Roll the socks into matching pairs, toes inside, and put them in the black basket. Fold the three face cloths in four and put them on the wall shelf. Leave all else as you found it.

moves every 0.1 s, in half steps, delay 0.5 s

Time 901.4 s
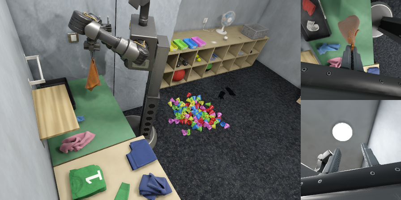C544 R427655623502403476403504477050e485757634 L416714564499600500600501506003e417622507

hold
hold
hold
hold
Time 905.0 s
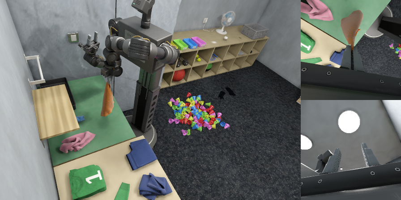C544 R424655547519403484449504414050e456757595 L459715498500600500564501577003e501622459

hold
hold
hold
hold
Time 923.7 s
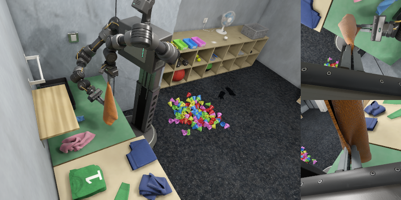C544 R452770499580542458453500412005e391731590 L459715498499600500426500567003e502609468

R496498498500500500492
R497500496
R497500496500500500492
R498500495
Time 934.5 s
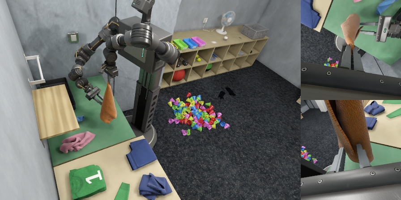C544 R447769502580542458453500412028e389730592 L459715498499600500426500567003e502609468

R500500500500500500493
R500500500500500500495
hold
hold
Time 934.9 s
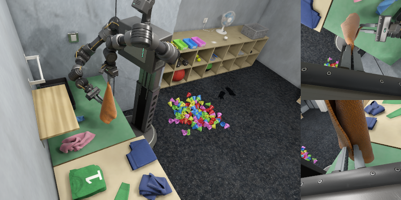C544 R447769502580542458453500412014e389730592 L459715498499600500426500567003e502609468

hold
hold
hold
hold
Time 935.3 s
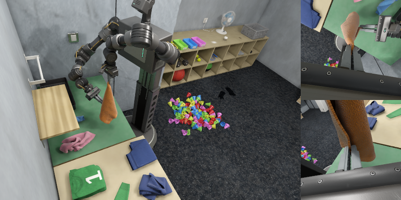C544 R447769502580542458453500412004e389730592 L459715498499600500426500567003e502609468

hold
hold
hold
hold
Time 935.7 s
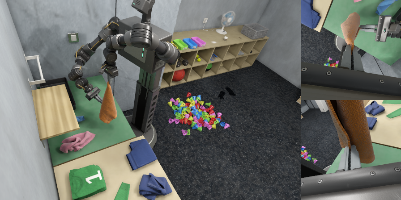C544 R447769502580542458453500412003e389730592 L459715498499600500426500567003e502609468

hold
hold
hold
hold
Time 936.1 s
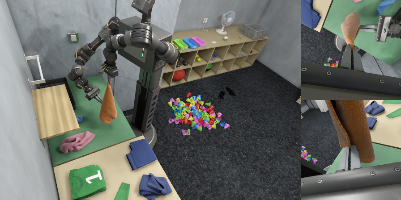C544 R447769502580542458453500412003e389730592 L459715498499600500426500567003e502609468

hold
hold
hold
hold
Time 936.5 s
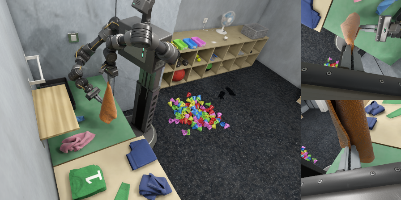C544 R447769502580542458453500412003e389730592 L459715498499600500426500567003e502609468

hold
L500500500500496500500
R499498502 L500500500500480500500
R498498504502502501500 L500500500500462500500
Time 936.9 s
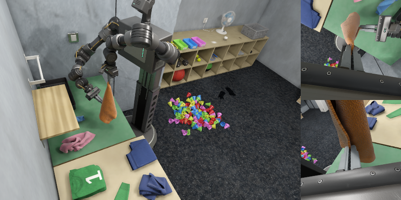C544 R447769502580542458453500412003e389730592 L459715498499600500426500567003e502609468

R495496506503502504500 L502500501500448500500
R493496510502502505500 L502498501500438500500
R490494513502502505500 L500498500500432500500
R489496515504504506500 L500500500500426500500e500504496
R486494516506504507500 L500500500500420500500
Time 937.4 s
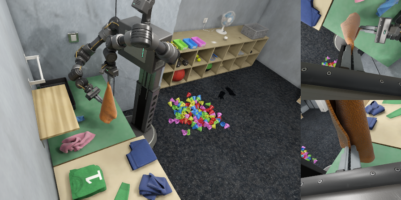C544 R447769502580542458453500412003e389730592 L459715498500600500420500560003e501609468

R487492518506504507500 L500500500500414500500
R484490519505504509500 L500500500499410502500
R484490519505504509500 L500500500499406502500e501506494
R483490518505504509500 L502500501500404500500
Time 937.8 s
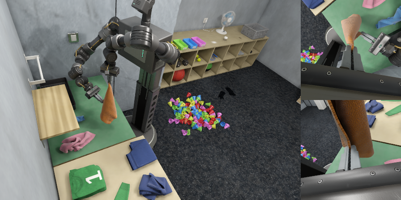C544 R445768504578546457452500412003e387729595 L459714498500600500402500522003e501611467

R482490520505506509500 L500498500502400501500
R484490519506506507500 L500498500500398500500
R484490519506504507500 L501500498500396500500e500506496
R485490517505504509500 L500500500500392500500
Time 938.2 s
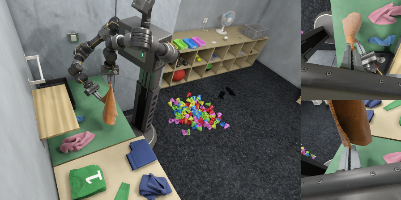C544 R442767507574551456449500414002e385727598 L459715498500600499407499463003e501613465

R486490516505504509500 L500500500499392502500
R487488514506504507500 L500500500500392500500
R487488514506504507500 L502500501500392500500e497508496
R489486515506504507500 L501500498500394500500
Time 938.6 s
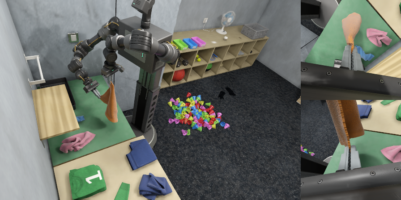C544 R439765511569557456446500416002e382725602 L459714498500600500452500412003e502614464

R489486515506506507500 L500500500500396500500
R489482515506506507500 L499500502500396500500
R486482516507506508500 L502498501500396500500e500506496
R486480516507504508500 L502498501500398500500
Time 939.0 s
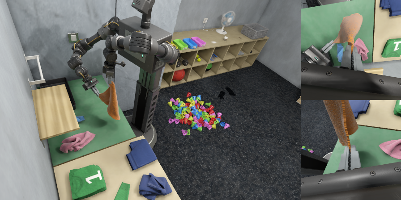C544 R436762514565562456444500417002e380722605 L459715498500600500523500403003e501616462

R489482515506504507500 L502500501500404500500
R489482515505504509500 L500500500500408500500
R489482515506506507500 L500500500500410500500e499506497
R490482513506504507500 L500500500500414500500
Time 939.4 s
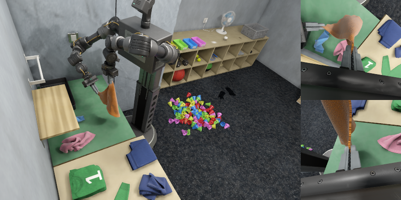C544 R434760517560566456441500419002e378719606 L459715498500600500576500435003e501618461

R490484511506504507500 L502500501500420500500
R492486507 L500500500500428500500
R494490508503502504500e489482499 L500500500500434500500
R497492505503502504500e487478499 L500500500500440500500
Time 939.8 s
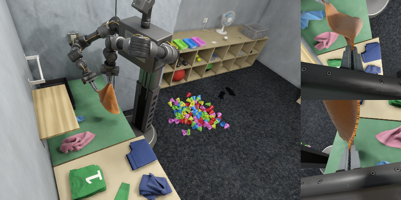C544 R431756520554572457438500421002e375715607 L459714498500600500600500504003e501620460

R498494504e487478499 L500500500499448502500
R499496502504502502500 L503502499499468502500
R499496502503502504500 L506508496
R503494499506500507500 L510514493
